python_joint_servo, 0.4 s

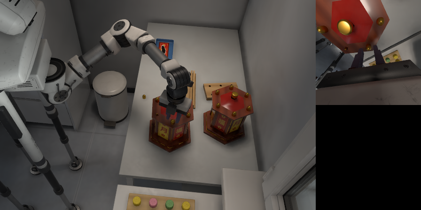R joints -34 113 81 97 66 95 55, 711 -156 219, 0 0 -100, 86 -51 0, 30. Torso joints 531. Base. Camera 564 -792 1102, 8 62 -78, 100 -9 3
arm.servo_j([-0.596, 1.969, 1.422, 1.688, 1.154, 1.657, 0.962])
arm.gripper.move(0.030)
torso.move(0.531)
base.move(0.000, 0.000, 0.000)

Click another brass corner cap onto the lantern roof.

arm.servo_j([-0.596, 1.972, 1.419, 1.685, 1.152, 1.661, 0.963])
arm.gripper.move(0.000)
